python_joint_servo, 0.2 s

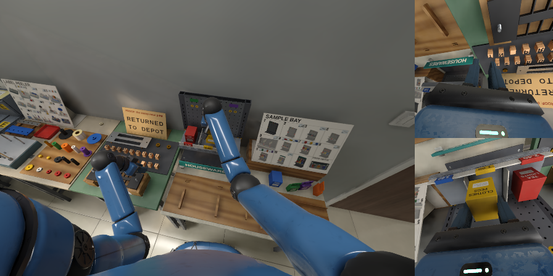R joints -26 39 77 -8 -103 31, 641 22 304, 26 -2 -97, 14 99 1, 54. L joints 34 2 115 24 -105 -57, 451 359 216, 35 -23 -91, 53 85 -1, 24. Torso joints 793. Base. Camera 106 6 925, 62 5 -78, 8 -100 0
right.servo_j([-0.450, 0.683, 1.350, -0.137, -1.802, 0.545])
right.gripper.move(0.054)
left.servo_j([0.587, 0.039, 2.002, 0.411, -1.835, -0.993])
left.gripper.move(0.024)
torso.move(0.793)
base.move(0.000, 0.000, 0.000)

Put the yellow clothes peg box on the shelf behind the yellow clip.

right.servo_j([-0.447, 0.756, 1.213, -0.138, -1.747, 0.540])
right.gripper.move(0.044)
left.servo_j([0.588, 0.037, 2.006, 0.412, -1.837, -0.994])
